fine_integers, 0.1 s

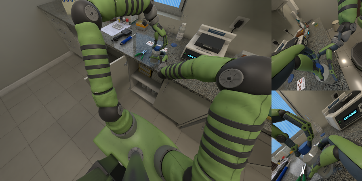R 612 299 968, 33 88 -35, 94 -35 2, 71, tips 16 -3 145, 22 82 145, 6 84 145. L 615 300 1039, 0 0 -100, -24 97 0, 37, tips 17 -17 147, 23 -68 144, 6 -70 144. Camera 25 43 1469, 39 30 -87, 61 -79 0
61221,29915,96780,-17609,-12440,-12459,7110,1576,-297,14548,2242,8228,14489,615,8398,14507,61497,29991,103910,-3731,31153,7,3655,1694,-1744,14709,2276,-6816,14358,556,-6983,14403

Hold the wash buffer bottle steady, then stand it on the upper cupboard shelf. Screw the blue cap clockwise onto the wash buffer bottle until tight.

61110,29939,96724,-17571,-12443,-12421,5579,1644,2400,14861,2038,5758,13961,616,7254,14299,61841,30149,103681,3780,31158,-27,2128,1709,-5621,14377,2002,-4301,13440,587,-5297,13783
